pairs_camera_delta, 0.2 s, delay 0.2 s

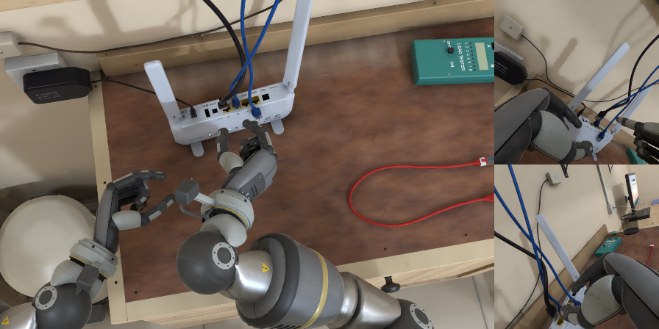R -14 -47 805, -32 -67 67, 93 -36 9, 11, tips 13 22 104, 13 56 105, 5 36 63, -8 33 55, -18 33 50. L -115 32 814, 90 -35 25, 41 87 -27, 11, tips 13 -22 105, 13 -56 105, 5 -36 63, -8 -34 55, -18 -32 50. Camera 916, 0 -29 -96

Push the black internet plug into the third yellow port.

R: position x=-5 y=-10 z=+14 rotation rx=+1.2 ry=-1.0 rz=+2.2 grip=+1 thumb thumb_x=+0 thumb_y=+0 thumb_z=+0 index index_x=-1 index_y=+1 index_z=+0 middle middle_x=+0 middle_y=+1 middle_z=+0 ring ring_x=+0 ring_y=+0 ring_z=-1 little little_x=+0 little_y=+0 little_z=+0 | L: position x=+0 y=+0 z=+0 grip=+1 index index_x=+0 index_y=+0 index_z=+0 middle middle_x=+0 middle_y=+0 middle_z=+0 little little_x=+0 little_y=+0 little_z=+0
